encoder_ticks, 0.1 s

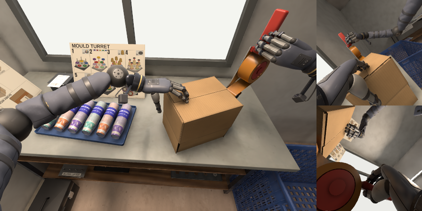R joints 39 42 -1 82 127 -64 -137, 639 -311 1171, 91 42 3, -41 87 29, 17, tips 14 26 125, 21 57 125, 4 60 125, -13 62 121, -27 61 110. L joints 68 35 -72 93 118 -43 -47, 526 -25 990, 0 -49 -87, -10 87 -49, 96, tips 15 10 124, 21 -101 125, 4 -104 125, -12 -105 121, -28 -102 103. Torso joints 678. Base. Head 4 46. Camera 130 4 1391, 70 4 -72, 6 -100 0
2488,2529,2037,2978,3488,1319,485,17,14,26,125,21,57,125,4,60,125,-13,62,121,-27,61,110,2826,2451,1232,3106,3392,1554,1509,96,15,10,124,21,-101,125,4,-104,125,-12,-105,121,-28,-102,103,678,0,0,2048,2088,2569

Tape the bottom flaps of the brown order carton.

2488,2539,2022,3019,3459,1332,492,2,24,62,111,21,51,122,4,55,123,-12,60,120,-29,55,109,2831,2447,1218,3098,3381,1545,1517,83,15,10,124,21,-89,127,4,-96,127,-13,-105,122,-28,-103,103,678,0,0,2048,2088,2569
